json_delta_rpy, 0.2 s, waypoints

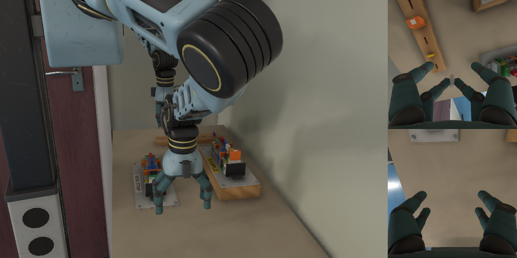R 206 -230 97, 0 0 -100, 99 -15 0, 92, tips 19 -54 131, 19 54 131, -19 54 131, -19 -53 131. L 300 226 108, 0 0 -100, -42 -91 0, 67, tips 18 41 131, 19 -41 131, -19 -10 132, -19 10 132. Base. Camera -5 -832 542, 34 86 -39, 94 -35 3

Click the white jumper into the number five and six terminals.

{"right": {"position": {"x": 0.7, "y": -0.6, "z": -0.3}, "rotation": {"roll": 0.1, "pitch": 0.0, "yaw": 0.0}, "thumb": {"thumb_x": 0.0, "thumb_y": -0.2, "thumb_z": -0.1}, "index": {"index_x": 0.0, "index_y": -0.3, "index_z": 0.0}, "ring": {"ring_x": 0.0, "ring_y": 0.1, "ring_z": -0.1}}, "left": {"position": {"x": -28.7, "y": -70.7, "z": 7.6}, "rotation": {"roll": 0.0, "pitch": 0.1, "yaw": -24.5}, "thumb": {"thumb_x": 0.0, "thumb_y": 0.2, "thumb_z": 0.0}, "index": {"index_x": 0.0, "index_y": -0.3, "index_z": 0.0}, "middle": {"middle_x": 0.0, "middle_y": 12.5, "middle_z": -5.0}, "ring": {"ring_x": 0.0, "ring_y": -12.8, "ring_z": -5.2}}, "base": {"forward": 0.1, "left": 0.0, "turn_left": 0.0}}
